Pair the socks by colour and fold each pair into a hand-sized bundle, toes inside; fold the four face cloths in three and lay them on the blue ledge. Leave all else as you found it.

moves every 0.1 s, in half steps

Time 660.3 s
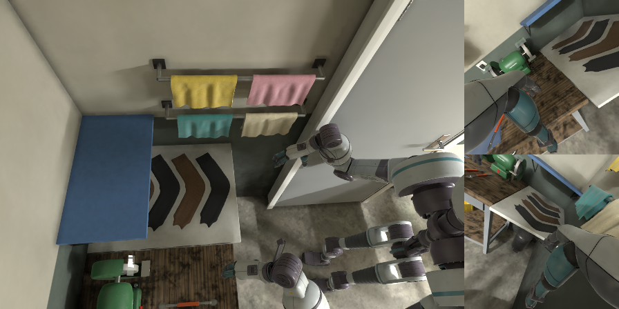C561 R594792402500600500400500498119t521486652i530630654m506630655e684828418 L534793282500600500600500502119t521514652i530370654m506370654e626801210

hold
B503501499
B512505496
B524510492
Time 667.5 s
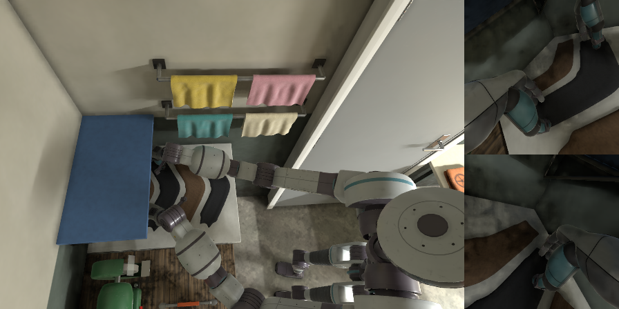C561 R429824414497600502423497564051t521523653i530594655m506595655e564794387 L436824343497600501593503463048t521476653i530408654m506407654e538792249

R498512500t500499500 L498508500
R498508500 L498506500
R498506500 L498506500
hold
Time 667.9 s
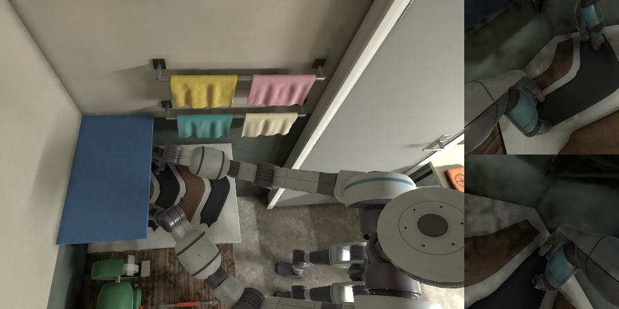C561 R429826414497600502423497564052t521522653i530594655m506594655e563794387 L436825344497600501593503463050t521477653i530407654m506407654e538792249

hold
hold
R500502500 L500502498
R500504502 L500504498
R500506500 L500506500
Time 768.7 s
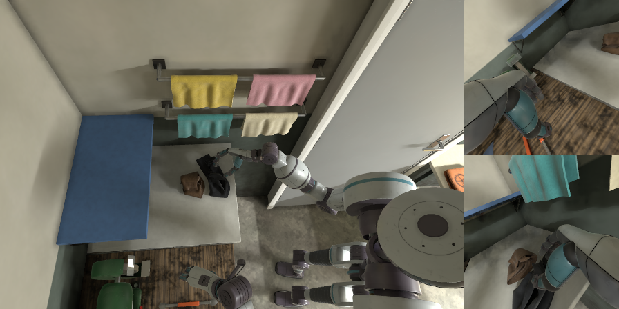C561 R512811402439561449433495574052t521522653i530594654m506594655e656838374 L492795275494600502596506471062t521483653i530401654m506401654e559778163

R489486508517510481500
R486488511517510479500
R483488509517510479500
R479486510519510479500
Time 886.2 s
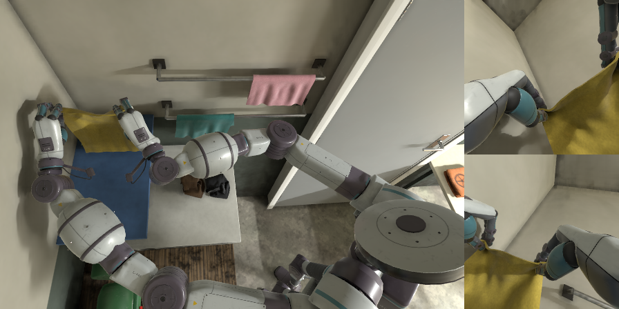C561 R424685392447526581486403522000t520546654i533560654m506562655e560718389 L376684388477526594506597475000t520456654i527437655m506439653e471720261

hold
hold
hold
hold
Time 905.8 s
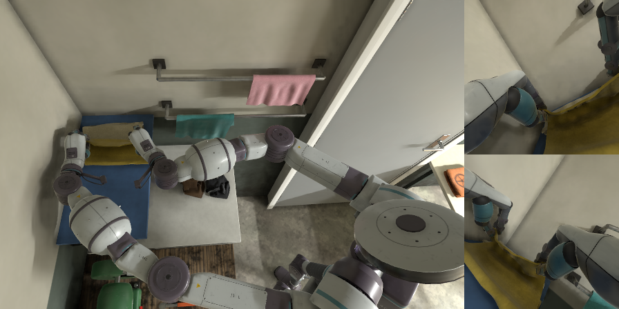C561 R423742398462572558461431561000t520545654i533560654m506562655e562729392 L376741394484572567517569430000t520457654i527437655m506440653e472720267

R503504467493500495500e494476491 L503504469491502497500
R501508469491500495500e494492489 L501508471491502497500
R502514475491500495500 L502514475491500497500
R500512478493500495500 L503512479491500497500
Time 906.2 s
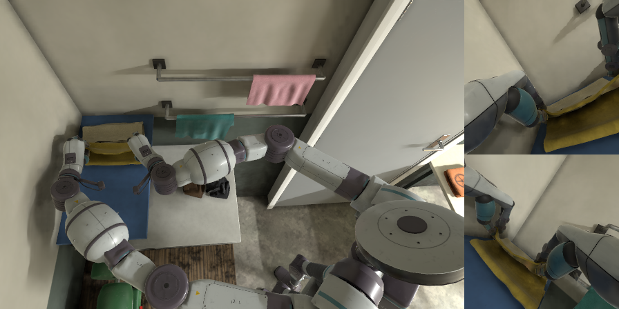C561 R424744391464576554458435564000t520545654i533560654m506562655e561726390 L376743387485576563517565426000t520457654i527437655m506440653e471718261

R500510478493500495500 L502510475491500497500
R502510475493500495500e494494491 L502510475492500499500
R502510475493500495500e495486493 L502510475494500499500
R502508477495500497500e495484493 L501508480494500499500
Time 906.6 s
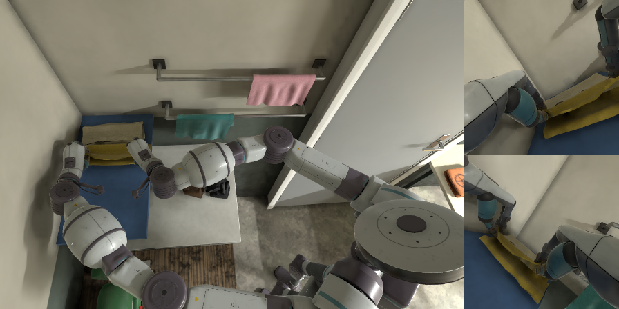C561 R424746386467580550456440567000t520545654i533560654m506562655e560725388 L377745382486580559518560422000t520457654i527437655m506440653e471715256

R501508484495500497500e495486495 L501510484493500497500
R500506488495500497500e497490496 L502504489
R501506494 L501506492496500499500
hold
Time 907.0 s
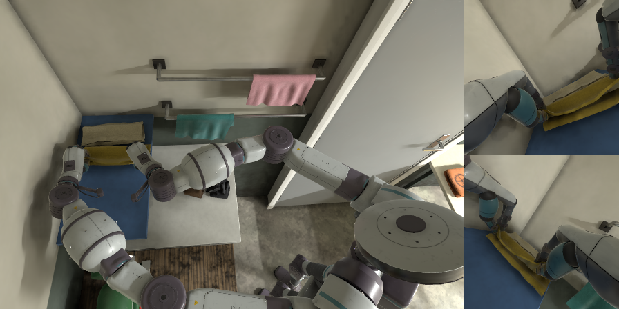C561 R424748383468582548455442569000t520545654i533560654m506562655e559724387 L377747379487582556519558420000t520457654i527437655m506440653e470714254

L500500498
R500500500
hold
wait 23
Rt504530489i495484493m501490495 Lt504471489i502520492m501505497
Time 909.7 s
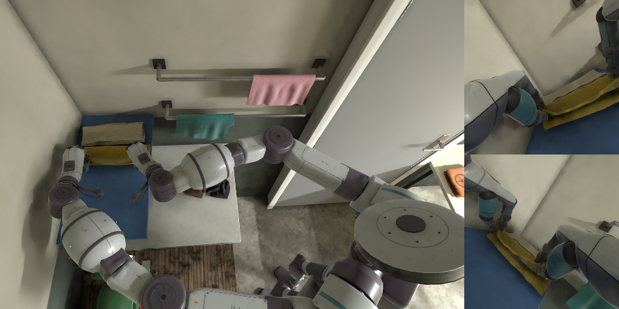C561 R424748383468582548455442569000t520545654i533560654m506562655e559724387 L377747379487582556519557420000t520457654i527437655m506440653e470714254

Rt503518493i496493496m500499497 Lt503481493i502509496m500498499
Rt501501498i496510500m500512500 Lt502498498i503492500m500487501
Rt501490499i497517501m500512500 Lt502507499i502486499m500486500
Rt503487500i499519500m500515500 Lt501510500i502483499m500484501
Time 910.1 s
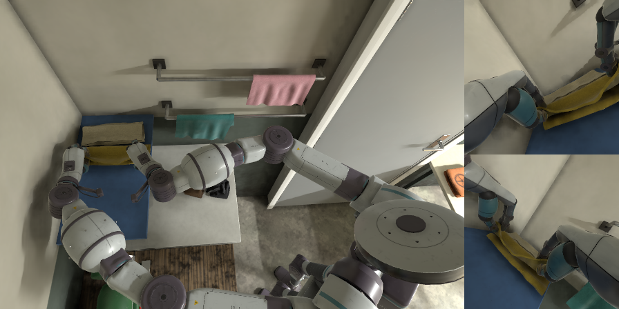C561 R424748383469582548455443569005t520545652i531569654m506572655e559724387 L377747379487582556519557420006t521456652i529430654m506429653e470714254

Rt501488501i498515500 Lt500510501m500490501
Rt500496500i498506500m500505500 Lt500504500i501495500
Ri499500500 Lt500501500
Rt500501500
hold
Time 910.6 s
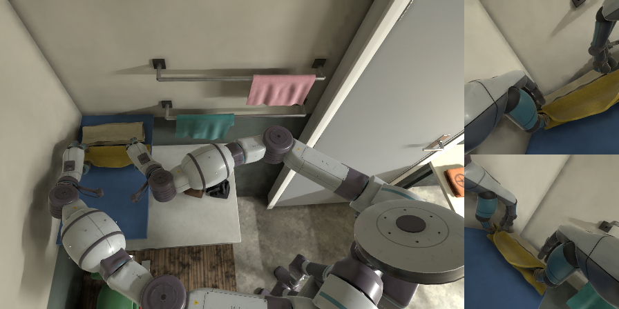C561 R424748383469582548455443569026t522535653i529581654m506581654e559724387 L377747379487582556519557420026t522465653i530419654m506419654e470714254

hold
Lt500499500
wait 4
R502500498 L500500498
R505498495 L497498496500498500500
R507498495 L495498493500494500500
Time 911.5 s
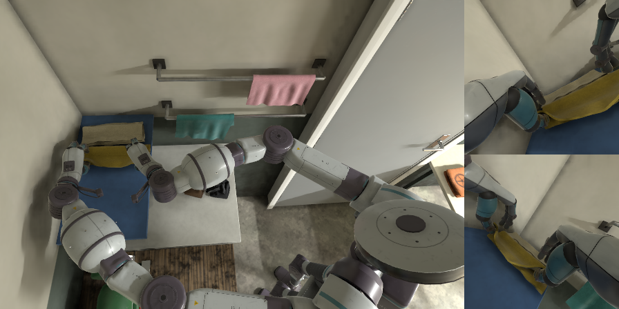C561 R425748383468582548455443569025t522535653i529581654m506581655e559724387 L376746379486582555520557420025t522465653i530419654m506419654e470714254

R509498492 L494498489500492500500
R512498490498500498500 L494498487500492500500
R514498487 L492498487500490500500
R514498487 L492498487498490500500
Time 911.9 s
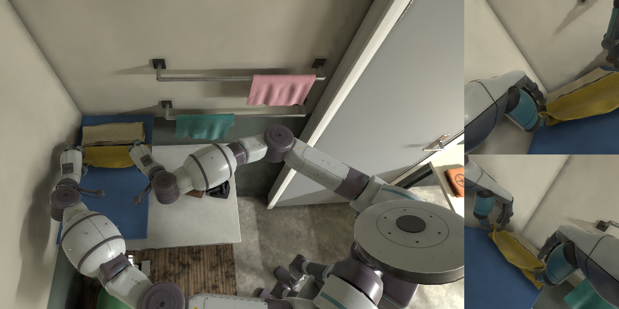C561 R428748381469582547455443569025t522535653i529581654m506581655e560724389 L375746376483582554526557422025t522465653i530419654m506419654e470712250

R514498487 L491498485498490500500
R514498489 L492496487498492500500
R511498492 L492496489500492500500
R507500493 L495500493500494500500
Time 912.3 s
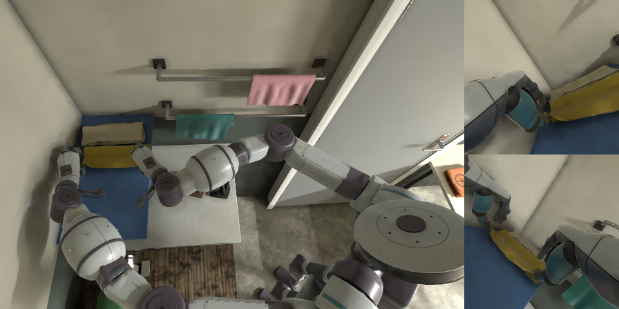C561 R430747378469582547455443569025t522535653i529581654m506581655e561724390 L373746373480583553530556423025t522465653i530419654m506419654e470709247

R505500495498500498500 L497500494498496500500
L497500496
hold
hold
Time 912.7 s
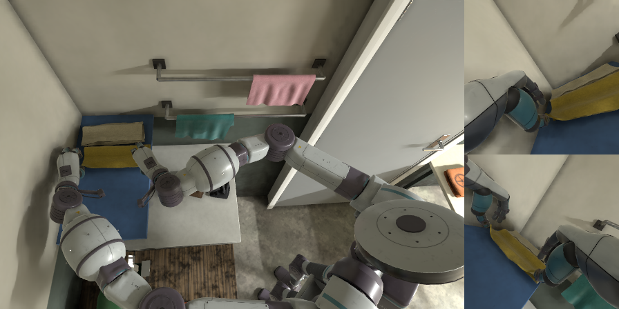C561 R431747378469583546455444570025t522535653i529581654m506581655e561724390 L373746373479583552531556423025t522465653i530419654m506419654e470708246

hold
R505500495t500498500i500502500m500502500 L499498494502498500500t500503500i500498500m500497500
R511498490502500500500t500494500i500506500m500506500e502492502 L500498488t500507500i500494500m500494500
R515496483502500502500t500491500i500509500m500509500e503492504 L501496480t500510500i500491500m500491500
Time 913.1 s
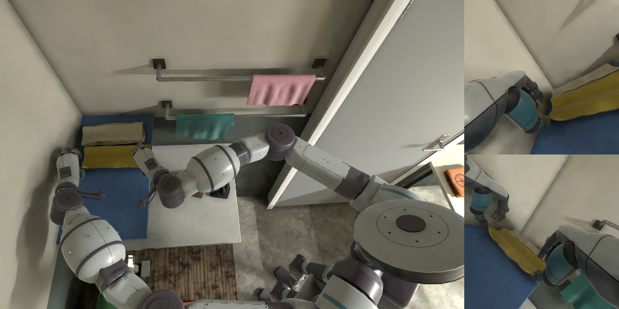C561 R432747377469583547454444569030t522533653i529583654m506583655e561724391 L372746372479583552532556424031t521468653i530416654m506416654e470708244

R517492481502500502500t500490500i500510500m500510500 L502494475502498502500t500510500i500491500m500491500
R521494482502500502500 L502496475504498501500t500506500
R522490488507500503500m500503500 L503490479507498503500
R521486492509498507500 L506484485509498505500
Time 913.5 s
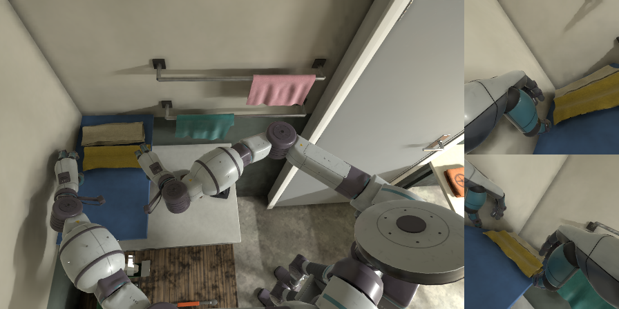C561 R436745373467580550456440567049t521523653i529593654m506593655e562723392 L373743366476580555532560426049t521477653i530407654m506407654e471708238

R521484494509498507500 L508482488511498504500
R521480494511498506500 L512476490513498506500
R520476497511498506500 L515470491513498506500
R520472497512500508500e510480512 L519466493513498506500
